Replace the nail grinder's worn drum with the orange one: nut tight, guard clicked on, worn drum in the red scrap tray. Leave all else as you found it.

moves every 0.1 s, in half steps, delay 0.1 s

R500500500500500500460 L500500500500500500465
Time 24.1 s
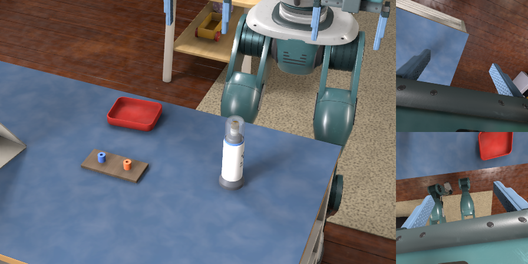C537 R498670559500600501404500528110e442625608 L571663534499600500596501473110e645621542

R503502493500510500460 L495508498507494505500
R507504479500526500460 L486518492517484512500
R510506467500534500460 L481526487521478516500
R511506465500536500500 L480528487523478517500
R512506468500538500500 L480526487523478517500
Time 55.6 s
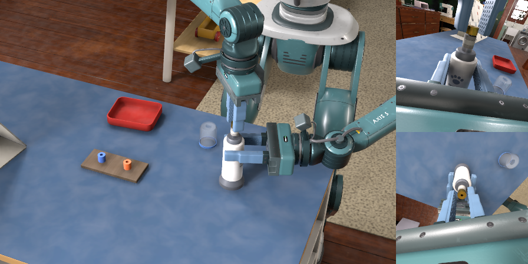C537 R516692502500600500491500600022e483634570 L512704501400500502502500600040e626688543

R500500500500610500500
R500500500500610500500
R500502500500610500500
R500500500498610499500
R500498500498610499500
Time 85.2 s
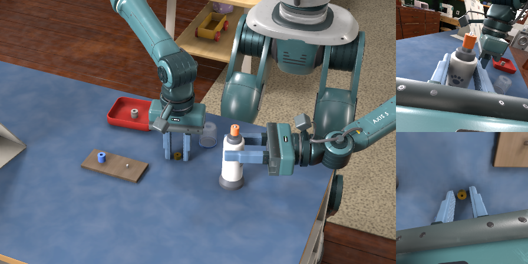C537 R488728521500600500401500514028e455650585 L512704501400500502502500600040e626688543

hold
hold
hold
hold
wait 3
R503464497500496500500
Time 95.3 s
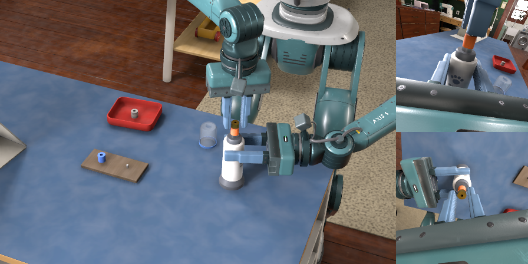C537 R516692502500600500401500484016e483636569 L512704501400500502502500600040e626688543

hold
R500500500500526500500
R500500500500570500500
R500500500500600500500
R500500500500608500500
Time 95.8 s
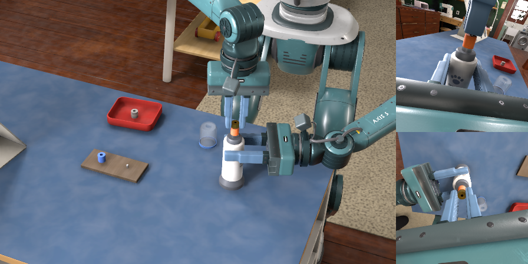C537 R516692502500600500400500509015e483635569 L512704501400500502502500600040e626688543

R500500500501610498500
R500500500499610497500
R500500500498610499500
R502500501500610500500
R503500499500610500500
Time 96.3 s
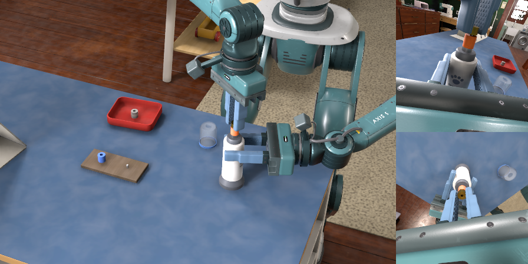C537 R516692502500600500457500590015e483634570 L512704501400500502502500600040e626688543

R500500500498610499500e502488501
R500500500498610499500
R500500500498610499500
R501500498500610500500
R501500498500610500500
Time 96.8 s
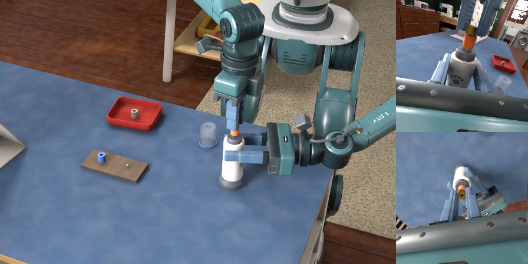C537 R516692502500600500556500583015e484632570 L512704501400500502502500600040e626688543

R500500500498610499500
R500500500498610499500e500486504
R500500500498610499500
R501500498500610500500
R500500500501610498500
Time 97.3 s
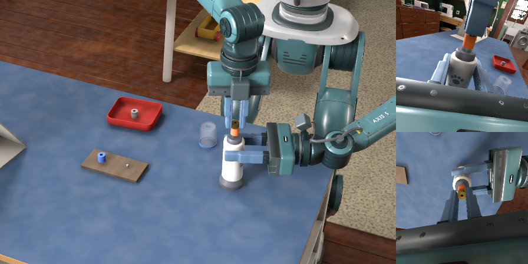C537 R516692502500600500600500493015e484630570 L512704501400500502502500600040e626688543

R500500500498610499500
R500500500498610499500
R500500500500610500500e510484502
R501500498501610498500
R500500500500610500500
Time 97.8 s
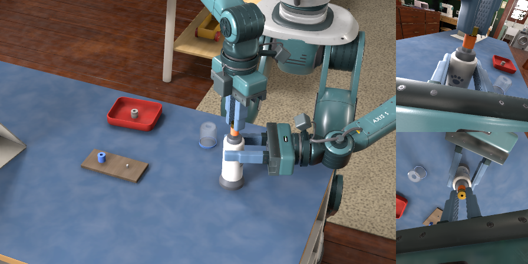C537 R516692502500600500535500406015e487626570 L512704501400500502502500600040e626688543

R500500500500610500500
R500500500498610499500
R500500500498584499500
R500500500500540500500
hold
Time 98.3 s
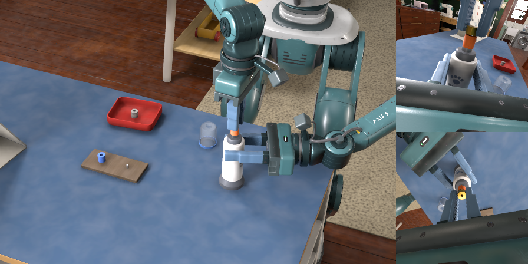C537 R516692502500600500449500414015e488624571 L512704501400500502502500600040e626688543

hold
R500500500500500500510
R500500500500500500507
hold
hold
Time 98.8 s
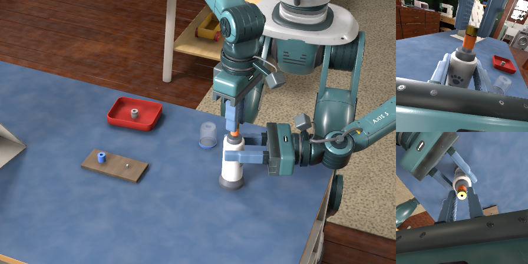C537 R516692502500600500448500415022e488624571 L512704501400500502502500600040e626688543

R500500500500492500500
R500500500500454500500
R500500500500412500500
R500500500500394500500
R500500500500392500500
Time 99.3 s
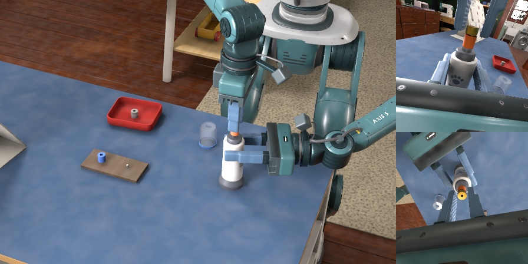C537 R516692502500600500490500401022e487626570 L512704501400500502502500600040e626688543

R500500500500390500500
R500500500499390502500
R500500500499390502500
R500500500500390500500
R498500499500390500500e498504499
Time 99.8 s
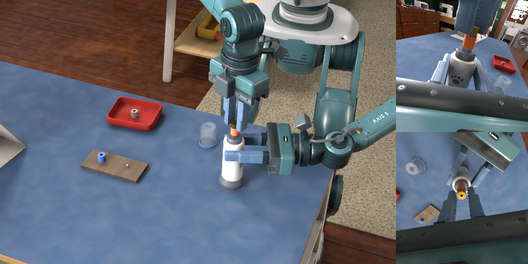C537 R517692502500600500574500433022e485628570 L512704501400500502502500600040e626688543

R500500500499390502500
R500500500499390502500
R500500500502390501500
R500500500500390500500
R500500500500390500500
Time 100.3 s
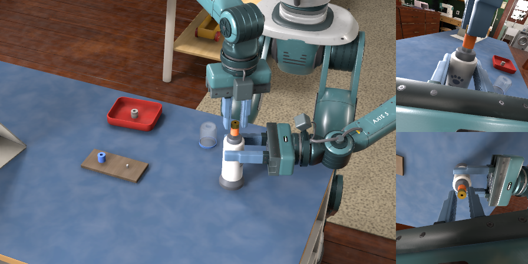C537 R516692502500600500595500530022e484631570 L512704501400500502502500600040e626688543

R500500500500390500500
R502500501500390500500
R500500500499390502500
R500500500499390502500
R500500500502390501500
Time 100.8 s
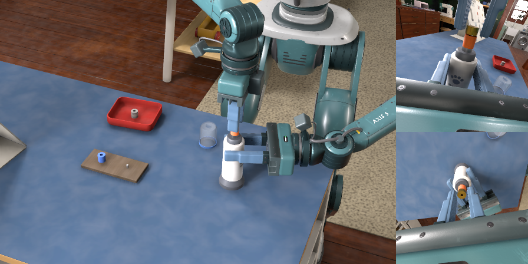C537 R517692502500600500522500597022e483633570 L512704501400500502502500600040e626688543

R500500500502390501500
R500502500500390500500
R498500499500390500500e497500503
R498500499499390502500
R500498500499390502500
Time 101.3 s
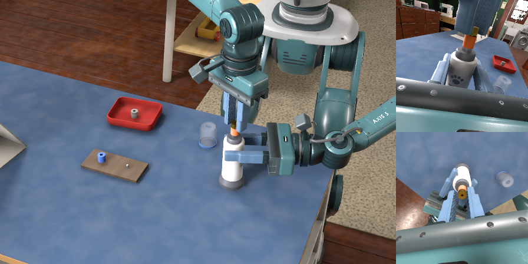C537 R516692502500600500420500560022e483635569 L512704501400500502502500600040e626688543

R500500500502390501500
R500500500502398501500
R502502501500436500500
hold
hold
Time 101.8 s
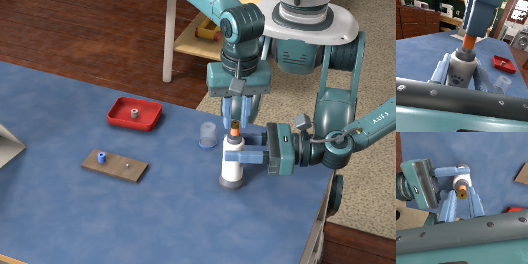C537 R517692502500600500401500486022e483636569 L512704501400500502502500600040e626688543

R500500500500500500478
hold
hold
hold
R500500500500508500500
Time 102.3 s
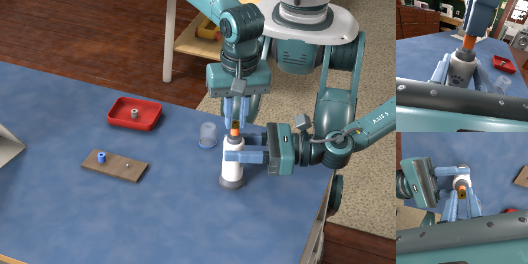C537 R516692502500600500401500484015e482636569 L512704501400500502502500600040e626688543

R500500500500546500500
R500500500500588500500
R500500500500606500500
R500500500500610500500
R500500500498610499500e503488499
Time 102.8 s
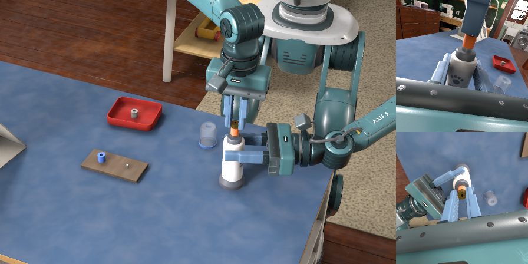C537 R516692502500600500408500538015e483636569 L512704501400500502502500600040e626688543

R500500500498610499500
R500500500499610497500
R501500498499610497500
R501500498500610500500
R500500500500610500500
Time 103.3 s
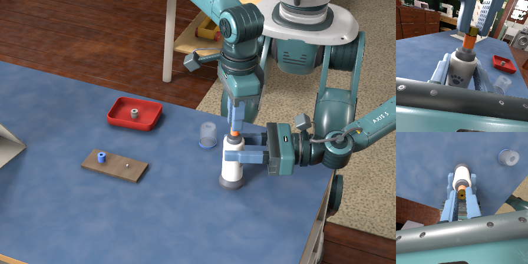C537 R516692502500600500486500599015e483634570 L512704501400500502502500600040e626688543

R500500500498610499500
R500500500498610499500
R500500500500610500500e505486502
R500500500500610500500
R500500500500610500500
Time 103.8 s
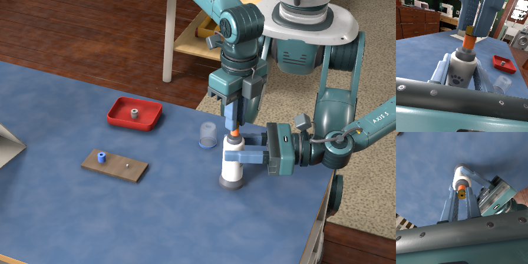C537 R516692502500600500579500562015e484632570 L512704501400500502502500600040e626688543

R500500500498610499500
R500500500498610499500
R501500498500610500500
R501500498501610498500
R500500500500610500500
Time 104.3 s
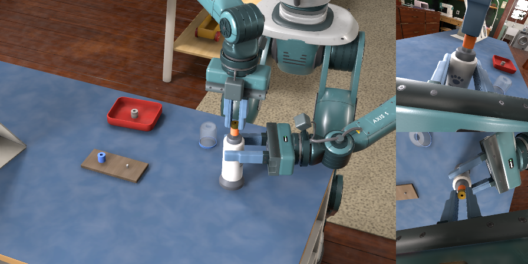C537 R516692502500600500593500463015e485629570 L512704501400500502502500600040e626688543

R500500500498610499500e505482502
R500500500498610499500
R500500500500610500500
R500500500500610500500
R500500500500610500500
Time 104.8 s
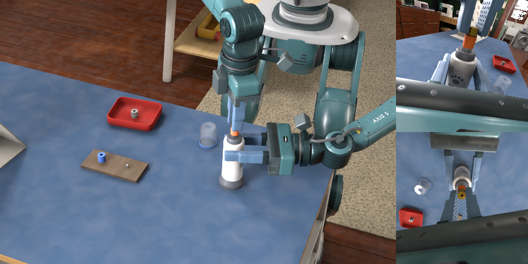C537 R516692502500600500505500400015e487626570 L512704501400500502502500600040e626688543

R500500500498602499500
R500500500498564499500
R500500500500522500500
hold
R500500500500500500500
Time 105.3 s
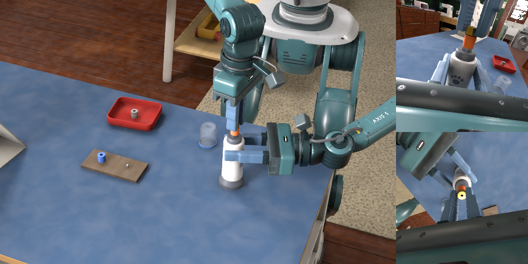C537 R516692502500600500448500415015e488624571 L512704501400500502502500600040e626688543

R500500500500500500510
R500500500500500500507
hold
hold
R500500500500492500500
